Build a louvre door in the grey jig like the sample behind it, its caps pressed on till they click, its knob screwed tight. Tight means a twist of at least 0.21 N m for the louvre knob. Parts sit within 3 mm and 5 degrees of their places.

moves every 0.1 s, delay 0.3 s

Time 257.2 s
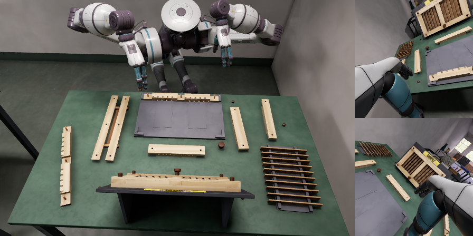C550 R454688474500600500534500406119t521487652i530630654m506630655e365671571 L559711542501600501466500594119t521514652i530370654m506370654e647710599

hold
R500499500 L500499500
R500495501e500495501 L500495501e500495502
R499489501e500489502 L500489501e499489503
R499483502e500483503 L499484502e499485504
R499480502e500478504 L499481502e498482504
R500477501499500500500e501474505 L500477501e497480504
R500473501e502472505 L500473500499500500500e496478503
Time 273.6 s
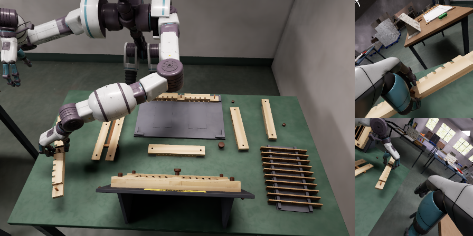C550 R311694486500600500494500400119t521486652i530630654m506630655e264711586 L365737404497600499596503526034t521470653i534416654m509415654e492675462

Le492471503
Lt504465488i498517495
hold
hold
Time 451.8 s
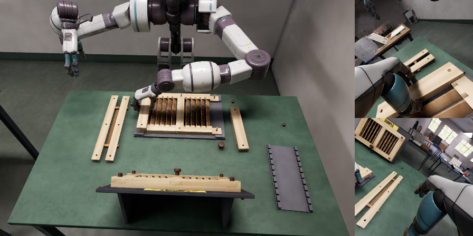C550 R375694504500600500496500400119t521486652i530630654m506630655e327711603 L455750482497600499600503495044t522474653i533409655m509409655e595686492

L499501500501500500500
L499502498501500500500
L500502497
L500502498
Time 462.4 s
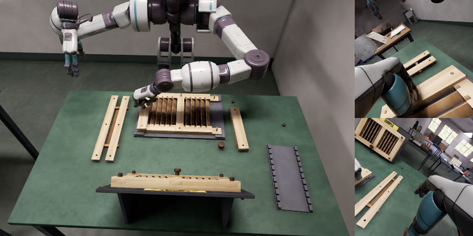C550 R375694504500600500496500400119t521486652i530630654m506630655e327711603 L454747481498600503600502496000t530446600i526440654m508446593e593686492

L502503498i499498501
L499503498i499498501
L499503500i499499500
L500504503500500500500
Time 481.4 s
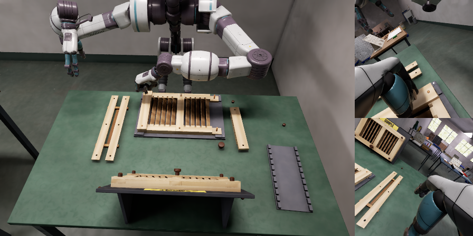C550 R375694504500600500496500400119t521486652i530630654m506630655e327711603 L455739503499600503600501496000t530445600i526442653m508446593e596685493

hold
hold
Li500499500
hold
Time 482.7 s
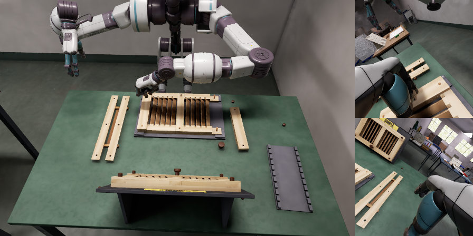C550 R375694504500600500496500400119t521486652i530630654m506630655e327711603 L458739490499600504600501495000t530446600i526440654m508446593e597684493

L501507499
hold
hold
hold
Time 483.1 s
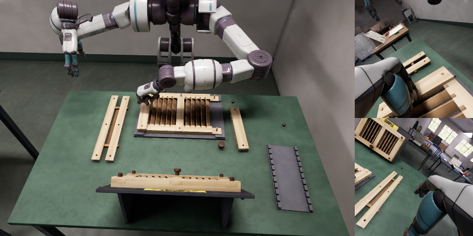C550 R375694504500600500496500400119t521486652i530630654m506630655e327711603 L459747486500600504600500495000t530446600i526440654m508446593e597688494

hold
L499502500
L499504500
L499506500
L499506500
L500508500
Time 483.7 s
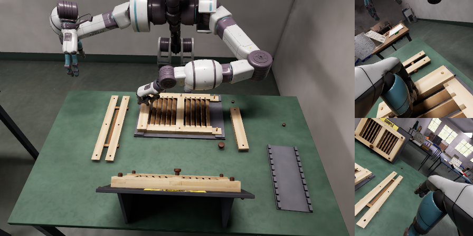C550 R375694504500600500496500400119t521486652i530630654m506630655e327711603 L459747486500600503600500495000t530446600i526440654m508446593e597688494

L500510500i499497501
L499507499i499498501
L499504500i500499500
L499505501i500501500
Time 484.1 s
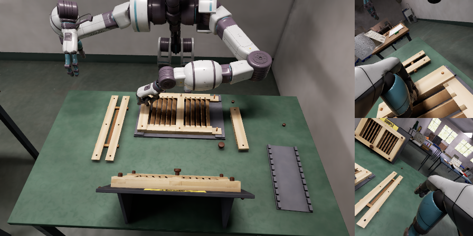C550 R375694504500600500496500400119t521486652i530630654m506630655e327711603 L458749486500600503600500495000t530446600i526441653m508446593e597689494

L500506500
L500507500i500498501
Li500499500
L501500500i500499500
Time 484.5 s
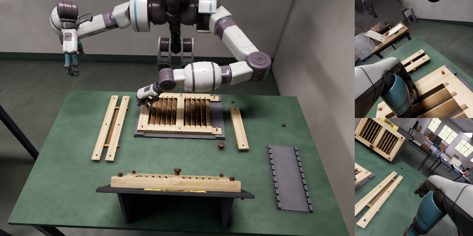C550 R375694504500600500496500400119t521486652i530630654m506630655e327711603 L458750486500600503600501496000t530445600i526440653m508446593e596690494

hold
Li499497501
hold
hold
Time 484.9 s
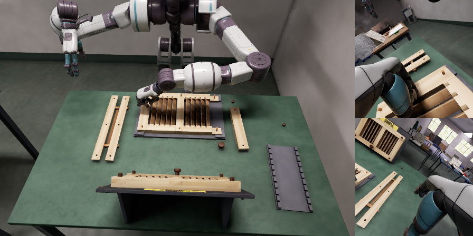C550 R375694504500600500496500400119t521486652i530630654m506630655e327711603 L458750486500600503600500496000t530445600i526441653m508446593e596690494

L500501500
L500496500
L501485501
L500474501i500502500
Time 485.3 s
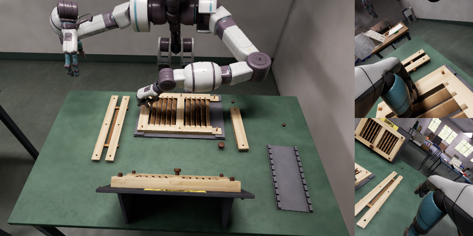C550 R375694504500600500496500400119t521486652i530630654m506630655e327711603 L458750486500600503600500496000t530445600i526440653m508446593e597690494

L500466500
L500467500i500502499e500480498
L500471500
L500481500
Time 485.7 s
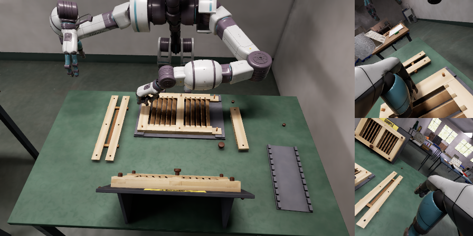C550 R375694504500600500496500400119t521486652i530630654m506630655e327711603 L458745486500600503600500495000t530445600i525438654m508446593e597688494

L500490500i500499500
hold
hold
hold
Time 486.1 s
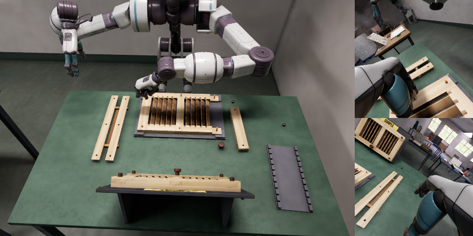C550 R375694504500600500496500400119t521486652i530630654m506630655e327711603 L458734486500600503600500496000t530446600i526440654m508446593e597681493

Lt500499503i499495502m500500501
Lt499501519i498479505m499499514
Lt496520545i498456505m499487538
Lt493554550i503443501m499452556
Lt494561533i506456498m502429545
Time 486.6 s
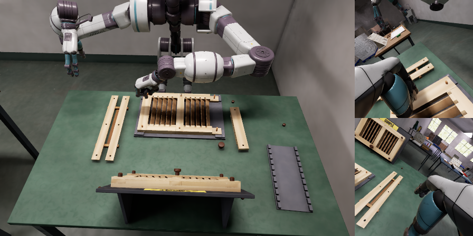C550 R375694504500600500496500400119t521486652i530630654m506630655e327711603 L458733486500600503600500496000t530446601i526438654m508446594e597681493

Lt496547510i506475497m502438523
Lt498524498i506485496m502469503
Lm501488500
Li503493498
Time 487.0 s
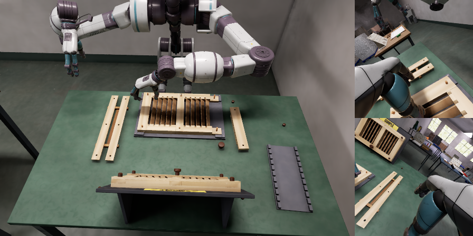C550 R375694504500600500496500400119t521486652i530630654m506630655e327711603 L458733486500600503600500496092t523498655i528381657m508391654e597681493

Lm500497500
Le501492500
Le499478499
L499500500e499468499
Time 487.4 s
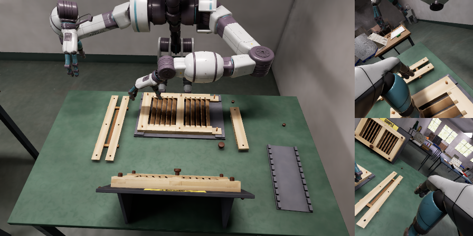C550 R375694504500600500496500400119t521486652i530630654m506630655e327711603 L458733486500600503600500495119t521513652i533372654m509370655e597681493

Le499464500
Le498463501
Le497462502
Le496464502
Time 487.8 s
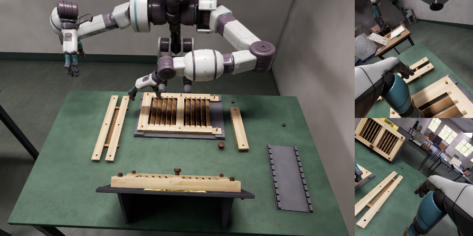C550 R375694504500600500496500400119t521486652i530630654m506630655e327711603 L458733486500600503600500496119t521513652i533370654m509370655e597674493

Re500500500 L500499500e494465503
Le493468503
Le491465504
L499499500e490467504
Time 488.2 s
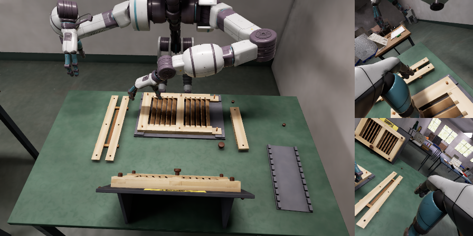C550 R375694504500600500496500400119t521486652i530630654m506630655e327711603 L458733486500600503600500496119t521513652i533370654m509370655e595659493

Le490470504
hold
hold
hold
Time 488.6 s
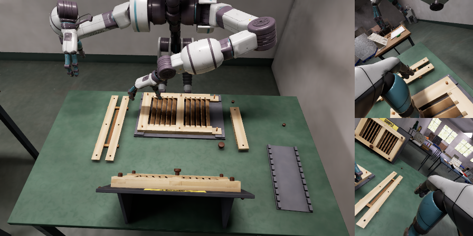C550 R375693504500600500496500400119t521486652i530630654m506630655e327711603 L458733486500600503600500496119t521513652i533370654m509370655e592645495

hold
hold
hold
L510500497t500493501i500503501m500503500e510499504
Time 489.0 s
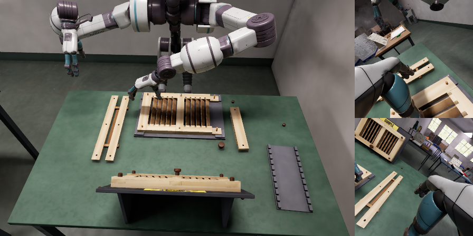C550 R375694504500600500496500400119t521486652i530630654m506630655e327711603 L458733486500600503600500496119t521513652i533370654m509370655e590642495

L523500494t500489501i500506501m500506500e521503508
L540500489500499500500t500487501i500509501m500509500e540507515
L552499487t500489500i500510500m500510500e549513520
L561499484500499501500t500489500i500510500m500511500e555516526
L564500483500499500500t500489500i500510500m500511500e557519530
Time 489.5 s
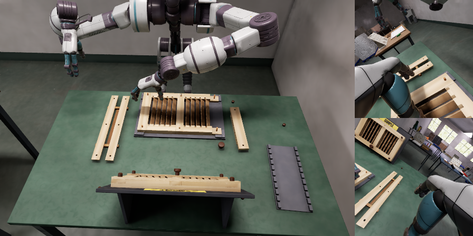C550 R375694504500600500496500400119t521486652i530630654m506630655e327711603 L464733484500600503600500496110t521505653i533375655m509374655e594642497

L565501483499499500500t500489500i500510500m500511500e554518533
L564501483t500493500i500510500m500511500e549517534
L564501483500499500500t500495500i500510500m500511500e544514535
L565502482t500497500i500510500m500506500e540515535
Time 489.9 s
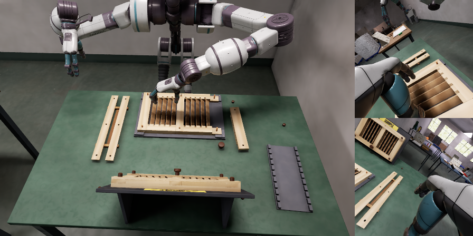C550 R375694504500600500496500400119t521486652i530630654m506630655e327712603 L488733478499600503600501497083t521491653i533388655m509388654e615648507

L565502482500498499500t500497500i500504500m500505500e536515535
L565503482t500497500i500504500m500504500e534516535
L565502483500499499500t500501500i500501500m500501500e529512534
L565503482499499500500t500495500i500504500m500503500e526512533
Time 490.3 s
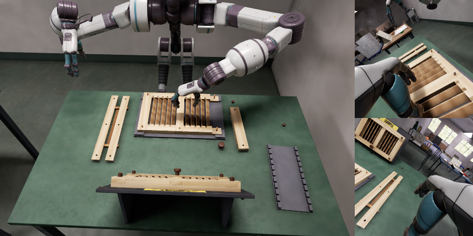C550 R375694504500600500496500400119t521486652i530630654m506630655e327712603 L514733472498600502600502498065t521485653i533401655m509399655e634655522

L565506483t500499500i500501500m500501500e523514531
L565503481499498499500t500497500i500502500m500502500e519509528
L565506483t499500500i500499500e516509525
L564505482500499499500t500499500e512508520
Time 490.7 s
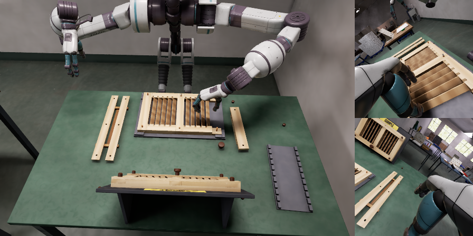C550 R375694504500600500496500400119t521486652i530630654m506630655e327712603 L540735466497600501600503500060t521482653i533403655m509402655e646661536

L561508483t501500500e510508517
L555512484500499499500t501500500e507507512
L541519489m500499500e504507507
L525525493e501507502
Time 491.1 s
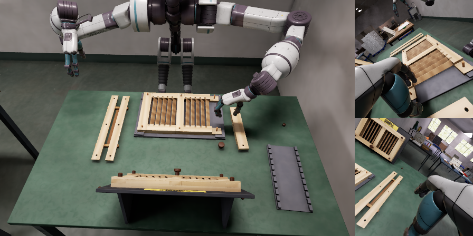C550 R375694504500600500496500400119t521486652i530630654m506630655e327712603 L566737459497600500600503502058t521481653i533403655m509403655e653665548

L511528496e499506497
L503526497
L500517499
hold
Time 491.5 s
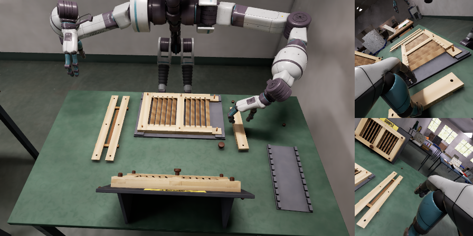C550 R375694504500600500496500400119t521486652i530630654m506630655e327711603 L581745456497600500600503503058t522481653i533403655m509402655e655669551

hold
hold
hold
hold
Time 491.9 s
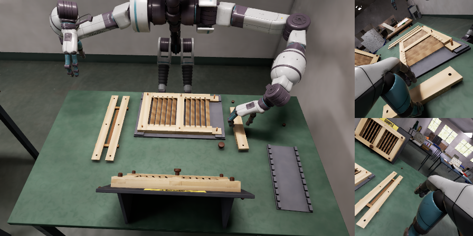C550 R375694504500600500496500400119t521486652i530630654m506630655e327711603 L582751456498600500600502503059t522481653i533403655m509402655e655670550

hold
L499500500
hold
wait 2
L499507499
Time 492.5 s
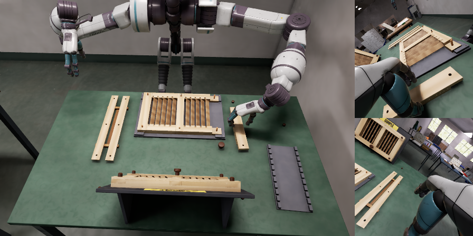C550 R375694504500600500496500400119t521486652i530630654m506630655e327711603 L581751456498600500600502503059t522481653i533403655m509402655e655670550

L499515499
L499519499500500501500
L499517499
L499511500
hold
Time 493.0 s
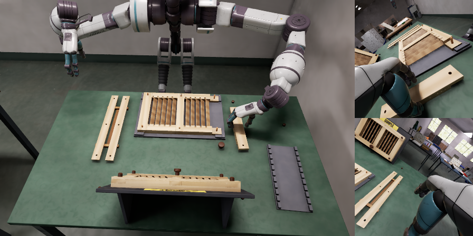C550 R375694504500600500496500400119t521486652i530630654m506630655e327711603 L581754455498600500600502503059t522481653i533403655m509402655e654671549

hold
hold
hold
hold
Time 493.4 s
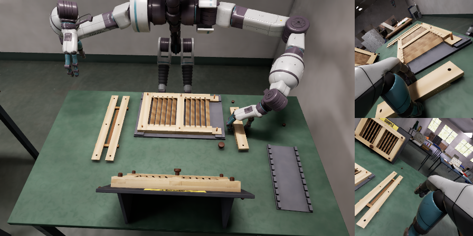C550 R375694504500600500496500400119t521486652i530630654m506630655e327711603 L581758455497600500600503503059t522481653i533403655m509402655e654673548

Lt500498500i500502500m500502500
Lt500495500i500505500m500505500
Li500505500m500505500
Lt499496500i500506500m500505500
Lt499496500i500506500m500505500
Lt500501500i500502500m500505500
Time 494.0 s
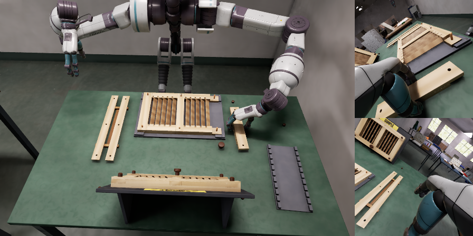C550 R375694504500600500496500400119t521486652i530630654m506630655e327711603 L581758455497600500600503503053t522479653i533406655m509405655e654673548

Lt500497499i500503499m500502499
Lt501487498i500507498m500505498
Lt502477496i499510498m500508497
Lt502475495i499511498m499509497
Li499512498m499511497
Lt502476495i499513497
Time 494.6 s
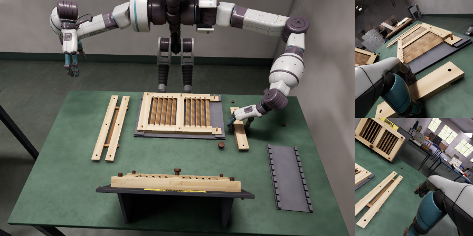C550 R375694504500600500496500400119t521486652i530630654m506630655e327711603 L581758455497600500600503503045t522476653i534411654m509410654e654673548

L500495500
L500488500e500493500
L500480500
L500475500
L497469502
L492460506501501500500
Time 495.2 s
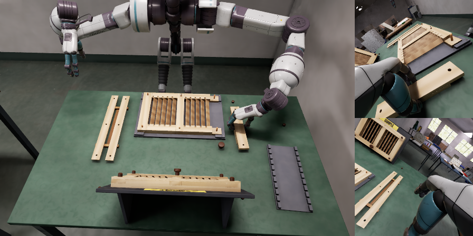C550 R375694504500600500496500400119t521486652i530630654m506630655e327711603 L581756455497600500600503503045t522475653i534411654m509410654e654672549

L480462516501502500500e504490507
L466475528500503500500e502492507
L455489537500503500500e502495506
L452497540500503500500e500497502
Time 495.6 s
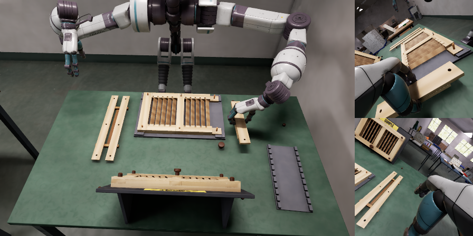C550 R375694504500600500496500400119t521486652i530630654m506630655e327711603 L579744456497600500600503502045t522475653i534411654m509410654e655669551

L456502536e500497501
L464509530501502501500
L475517521
L486522511
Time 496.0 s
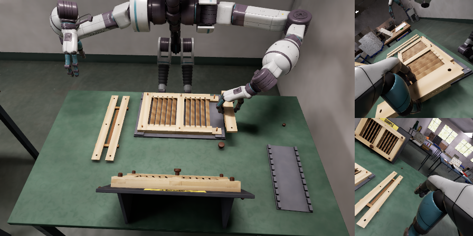C550 R375694504500600500496500400119t521486652i530630654m506630655e327711603 L563737469498600500600502498045t522475653i534411654m509410654e656666553

L495519504
L499510501
L500502500
hold
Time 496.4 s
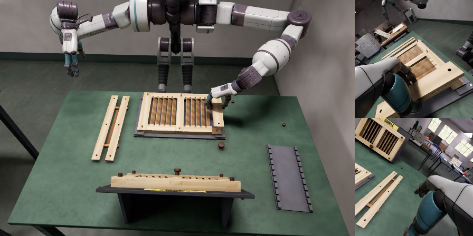C550 R375694504500600500496500400119t521486652i530630654m506630655e327711603 L552743478498600501600502497045t522475653i534411654m509410654e655667552

hold
L500500500
L499501500499500497500
L498503501498500495500
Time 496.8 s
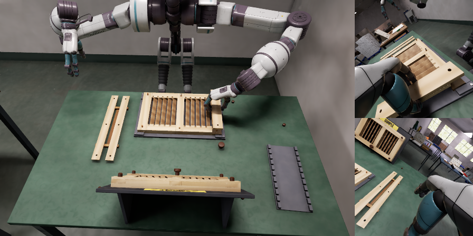C550 R375694504500600500496500400119t521486652i530630654m506630655e327711603 L552746478497600501600503497045t522475653i534411654m509410654e655668551

L498503501498500495500
L499504501
L501503500
L502503499
